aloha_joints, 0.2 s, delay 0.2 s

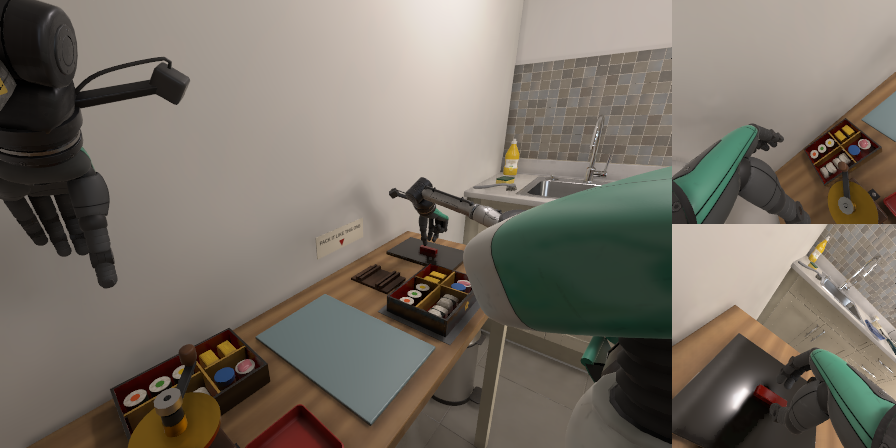R joints 116 37 -101 26 62 -85 74, 672 -568 58, 0 0 -100, 8 -100 0, 28, tips 15 25 124, 24 68 125, 6 68 125, -10 40 66, -22 39 59. L joints 145 54 -80 81 -91 101 -152, 540 301 349, 1 0 -100, -100 0 -1, 96, tips 15 12 123, 21 -106 124, 4 -106 125, -13 -107 122, -28 -104 102. Torso joints 138. Camera 130 309 488, 71 -61 -34, -66 -75 -5
[2.524, 0.936, -1.393, 1.418, -1.587, 1.770, -2.661, 1.00, 0.015, 0.012, 0.123, 0.021, -0.106, 0.124, 0.004, -0.106, 0.125, -0.013, -0.107, 0.122, -0.028, -0.104, 0.102, 2.018, 0.642, -1.763, 0.456, 1.087, -1.480, 1.300, 0.29, 0.015, 0.025, 0.124, 0.024, 0.068, 0.125, 0.006, 0.068, 0.125, -0.010, 0.040, 0.066, -0.022, 0.039, 0.059, 0.138]

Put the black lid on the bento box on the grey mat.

[2.524, 0.936, -1.393, 1.419, -1.587, 1.770, -2.661, 1.00, 0.015, 0.012, 0.123, 0.021, -0.106, 0.124, 0.004, -0.106, 0.125, -0.013, -0.107, 0.122, -0.028, -0.104, 0.102, 1.973, 0.652, -1.756, 0.476, 1.078, -1.461, 1.338, 0.29, 0.015, 0.025, 0.124, 0.025, 0.068, 0.125, 0.006, 0.068, 0.125, -0.010, 0.040, 0.066, -0.021, 0.039, 0.059, 0.138]
